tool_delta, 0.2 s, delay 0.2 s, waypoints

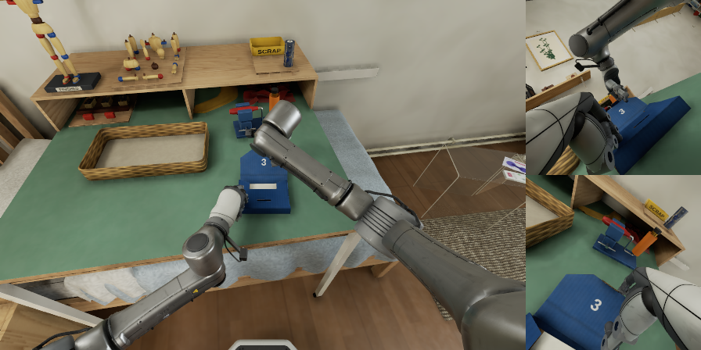R 34 572 573, 0 99 -14, 0 14 99, 24, tips 15 23 122, 17 79 123, 7 47 80, -11 43 71. L -57 600 424, 20 74 64, -22 67 -71, 0, tips 22 -48 87, 21 -45 132, 6 -47 80, -11 -43 72. Base. Head 0 49. Camera 642, 0 75 66, 100 0 0

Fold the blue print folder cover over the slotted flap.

R504470482503500500498t501504500i500503500m500500500r500500500 L501504505499500500500t500499500i500507496m500500500r500500500 B500500500
